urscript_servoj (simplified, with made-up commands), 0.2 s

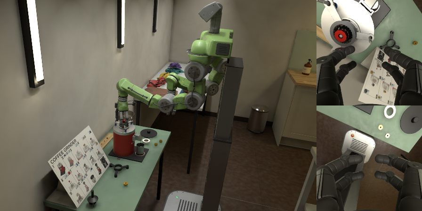R joints -35 -63 74 99 124 143 -136, 259 -71 1019, 0 1 -100, 42 -91 -1, 20, tips 19 -18 131, 18 18 130, -18 18 130, -18 -18 130. L joints -9 -4 61 49 130 132 88, 536 134 1002, 3 2 -100, -62 79 0, 57, tips 18 37 146, 18 -37 146, -18 -36 146, -18 37 146. Torso joints 845. Base. Camera -53 1595 1811, 21 -89 -40, -96 -26 7
right: servoj([-0.6149, -1.0971, 1.2970, 1.7333, 2.1612, 2.5004, -2.3737])
right: rq_move(214)
right: set_thumb([0.019, -0.018, 0.131])
right: set_index([0.018, 0.018, 0.130])
right: set_middle([-0.018, 0.018, 0.130])
right: set_ring([-0.018, -0.018, 0.130])
left: servoj([-0.1527, -0.0701, 1.0658, 0.8615, 2.2694, 2.3041, 1.5400])
left: rq_move(139)
left: set_thumb([0.018, 0.037, 0.146])
left: set_index([0.018, -0.037, 0.146])
left: set_middle([-0.018, -0.036, 0.146])
left: set_ring([-0.018, 0.037, 0.146])
set_torso([0.845])
set_base([0.000, 0.000, 0.0000])

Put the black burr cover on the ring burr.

left: servoj([-0.0509, -0.0906, 0.9557, 0.9228, 2.3349, 2.1932, 1.6547])
left: rq_move(138)
